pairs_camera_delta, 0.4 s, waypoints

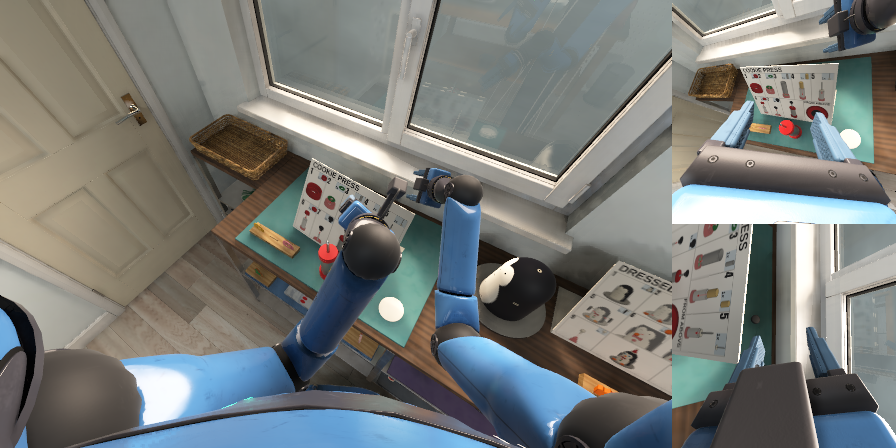R 235 -113 812, -18 -20 96, 26 -95 -15, 60. L 60 -18 583, 6 -24 97, 75 65 12, 78. Base. Camera 946, 0 -58 -81

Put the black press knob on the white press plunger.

R: position x=-10 y=-67 z=+61 rotation rx=-12.7 ry=-13.5 rz=+23.7 | L: position x=+0 y=-1 z=+0 rotation rx=+0.0 ry=-0.2 rz=+0.2 | base forward=+0 left=+0 turn_left=+0.0
